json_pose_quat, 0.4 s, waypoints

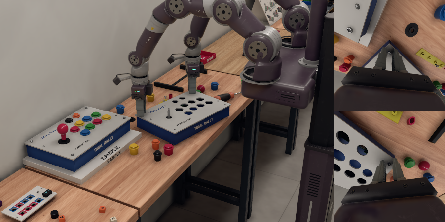R 436 -62 70, -1 0 -100, 56 -83 -1, 22. L 510 223 71, -1 0 -100, 35 -94 0, 20. Base. Camera -394 1608 893, 44 -78 -44, -87 -49 -1
{"right": {"position": [0.436, -0.062, 0.070], "rotation": [0.003, -0.956, -0.294, 0.004], "gripper": 0.022}, "left": {"position": [0.510, 0.223, 0.071], "rotation": [0.002, -0.984, -0.175, 0.004], "gripper": 0.020}, "base": [0.000, 0.000, 0.000]}

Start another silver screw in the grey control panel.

{"right": {"position": [0.435, -0.063, 0.072], "rotation": [0.003, -0.955, -0.295, 0.004]}, "left": {"position": [0.506, 0.227, 0.116], "rotation": [0.002, -0.948, -0.319, 0.003]}}
